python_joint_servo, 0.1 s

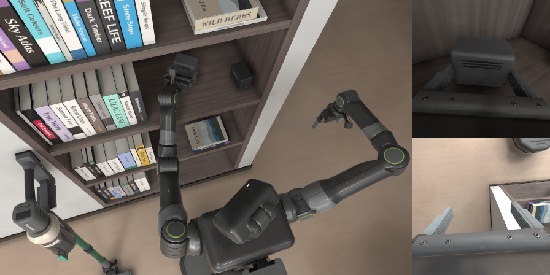R joints -9 114 95 113 -79 3, 398 -563 1079, 0 0 -100, 0 100 0, 110. L joints 64 1 65 -152 56 -16, 813 -2 1139, 78 -53 -32, -56 -83 0, 104. Torso joints 697. Camera -32 215 2300, 39 -17 -91, -30 -95 5
right.servo_j([-0.154, 1.989, 1.662, 1.976, -1.383, 0.046])
right.gripper.move(0.110)
left.servo_j([1.109, 0.009, 1.128, -2.648, 0.974, -0.280])
left.gripper.move(0.104)
torso.move(0.697)

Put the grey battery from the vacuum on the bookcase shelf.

right.servo_j([-0.150, 1.986, 1.662, 1.973, -1.387, 0.047])
left.servo_j([1.116, 0.011, 1.125, -2.646, 0.980, -0.274])
left.gripper.move(0.110)
